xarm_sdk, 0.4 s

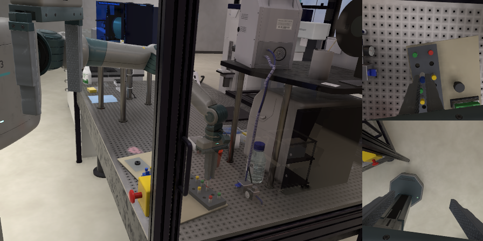R 358 -220 1446, 0 0 -100, 0 -100 0, 128. L 627 425 971, 1 1 -100, -74 -67 -1, 12. Base. Camera 623 -692 1597, -11 93 -34, 99 14 7
right.set_servo_cartesian([358.3, -220.2, 1445.7, 180.0, 0.1, 0.0])
right.set_gripper_position(850)
left.set_servo_cartesian([627.3, 425.0, 970.5, -179.3, -0.1, -47.7])
left.set_gripper_position(81)
base.move(0.0, 0.0, 0.0)

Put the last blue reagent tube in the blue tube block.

right.set_servo_cartesian([357.9, -218.9, 1446.1, 179.9, 0.1, 0.0])
left.set_servo_cartesian([511.0, 451.3, 993.1, -179.7, -0.1, -47.7])
left.set_gripper_position(1)
base.move(-0.2, 0.0, 0.0)
